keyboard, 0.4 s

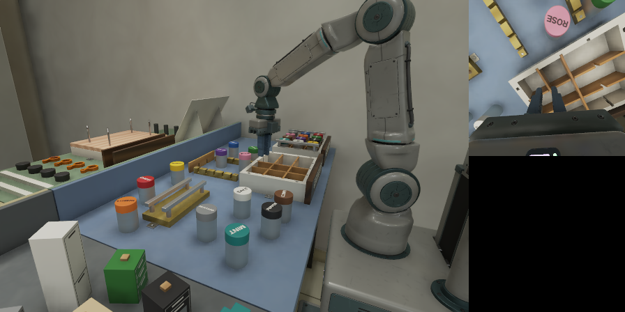R 107 245 828, 0 100 0, 77 0 64, 18. Base. Camera 363, 0 30 95, 100 -2 0

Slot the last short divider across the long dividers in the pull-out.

> a65 w32 e16 z5
